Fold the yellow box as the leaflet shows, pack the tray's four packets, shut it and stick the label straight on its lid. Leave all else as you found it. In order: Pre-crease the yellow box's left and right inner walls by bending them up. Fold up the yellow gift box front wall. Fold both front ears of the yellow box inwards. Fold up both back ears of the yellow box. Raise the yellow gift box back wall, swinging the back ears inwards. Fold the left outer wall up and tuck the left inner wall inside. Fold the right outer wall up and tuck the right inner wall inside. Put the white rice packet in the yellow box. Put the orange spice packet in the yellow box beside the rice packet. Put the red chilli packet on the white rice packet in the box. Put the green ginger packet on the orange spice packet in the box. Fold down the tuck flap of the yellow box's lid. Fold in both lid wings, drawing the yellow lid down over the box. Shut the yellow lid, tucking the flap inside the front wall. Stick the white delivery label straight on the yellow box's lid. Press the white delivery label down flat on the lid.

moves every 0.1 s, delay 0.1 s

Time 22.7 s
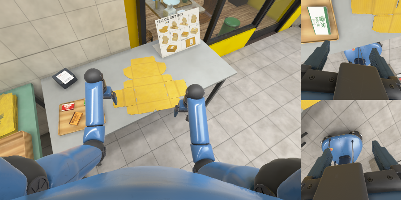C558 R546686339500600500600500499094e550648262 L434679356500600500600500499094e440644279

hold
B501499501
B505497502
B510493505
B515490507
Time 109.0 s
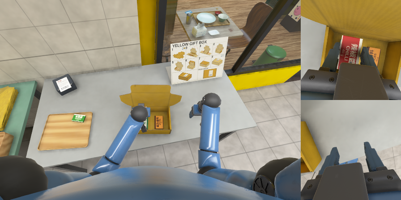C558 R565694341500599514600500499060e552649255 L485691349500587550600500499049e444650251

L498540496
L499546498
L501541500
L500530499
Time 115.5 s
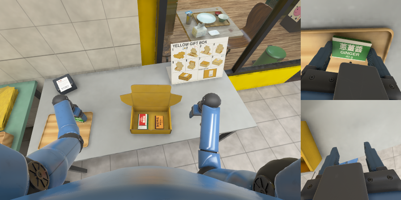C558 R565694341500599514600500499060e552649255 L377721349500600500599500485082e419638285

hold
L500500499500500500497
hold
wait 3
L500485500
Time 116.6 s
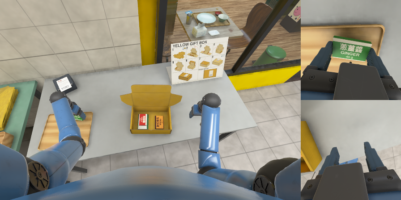C558 R566694341500599514600500499060e552649255 L380712349500600500599500485079e422641281

L548485498500499500500
L550487498500498500500
L549487497
L549487497500499499500
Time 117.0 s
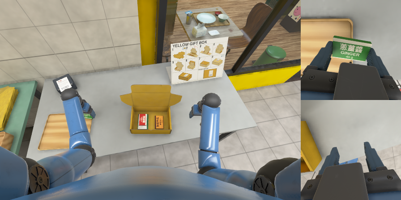C558 R565694341500599514600500499060e552649255 L400705348499600500599501487079e431645274

L549487498500498499500
L549487498
L550488497500499499500
L550489498500499499500
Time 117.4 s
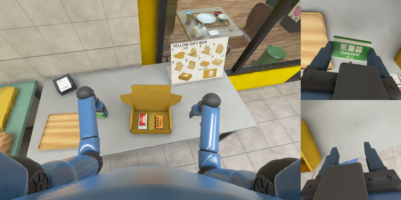C558 R565694341500599514600500499060e552649255 L422699346500600501599500490079e438647268

L550490498500498500500
L550492498
L550495497499499499500
L551497497499498499500
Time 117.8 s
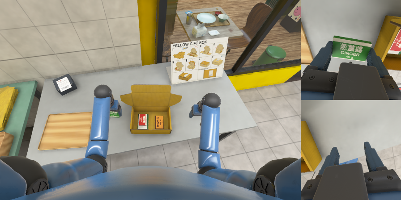C558 R565694341500599514600500499060e552649255 L444694345499600501600501492079e443648266

L551499498
L551500498500499499500
L550501498500498499500
L550501498
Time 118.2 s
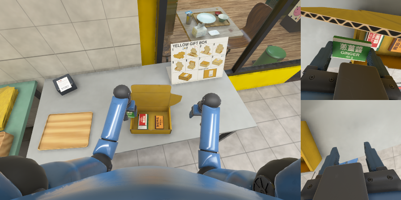C558 R565694341500599514600500499060e552649255 L467694344500600500600500494079e448648267

L551501498500499499500
L551500498
L550500497500498500500
L550501498
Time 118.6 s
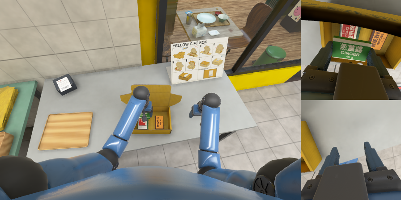C558 R565694341500599514600500499060e552649255 L489694343500600500600500496079e454646271

L547501498500499499500
L529500498
L509499499
hold
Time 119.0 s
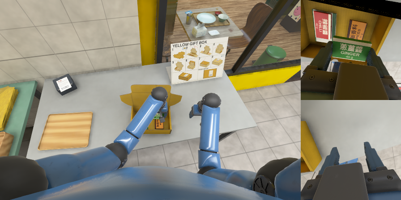C558 R565694341500599514600500499060e552649255 L508695341500600500600500498079e462643276

hold
hold
hold
L500520500
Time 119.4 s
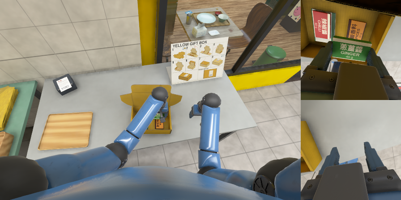C558 R566694341500599514600500499060e552649255 L508695341500600500600500498079e463643276

L500539500
L500545500
L500541500
L499531500
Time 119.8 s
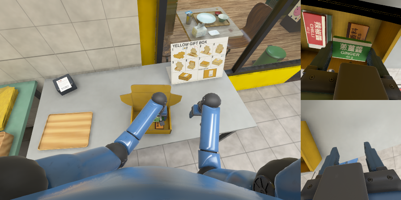C558 R565694341500599514600500499060e552649255 L508709342500600500600500498079e462643276

L500519500501500500512
L500508500
hold
hold
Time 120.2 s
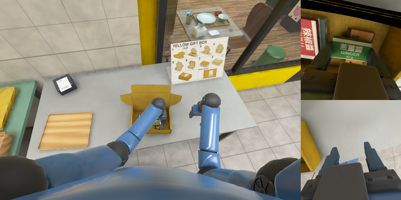C558 R565694341500599514600500499060e552649255 L508718342500600500600500498079e463642277

hold
hold
hold
hold
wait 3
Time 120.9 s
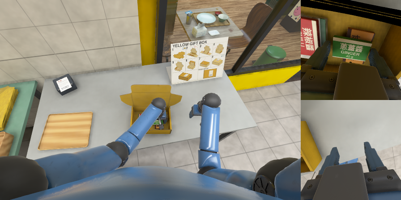C558 R565694341500599514600500499060e552649255 L508718342500600500600500498091e463642277

L500499499
hold
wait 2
R493499503497507506476 L500478501
R485499506493515512500 L500456501
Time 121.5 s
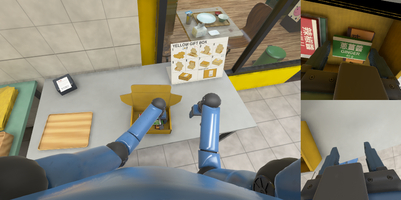C558 R565694341500599514600500499060e552649255 L508718341500600500600500498091e463642277

R483498508492518514500 L498449500500501500500
R484498508492518514500 L494453499501504500460
R485496507493517514500 L483466500505511499460
R486494506493517515500 L472480501509518498460
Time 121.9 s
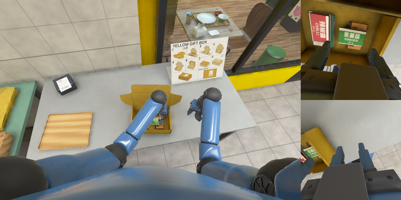C558 R558694344483598505595518473036e554648263 L507698341501600502600499496091e461644275

R487492504492517515500 L466489501510522498460
R489489503492517514500 L465492501510522498462
R492486504493517514500 L466494502510522498500
R493485504493517514500 L467494502511522498500
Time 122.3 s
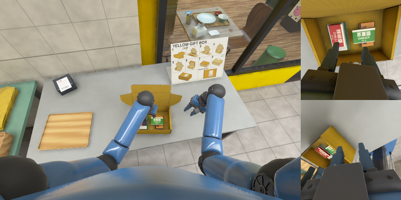C558 R553689346459591501575534444036e557647270 L492691342508598517592499461039e450648262

R494484503492518514500 L468494501511522498500
R494483502492518514500 L468494501511522498500
R494483502493517514500 L467494502510522498500
R495482502493517514500 L467494502510522499500
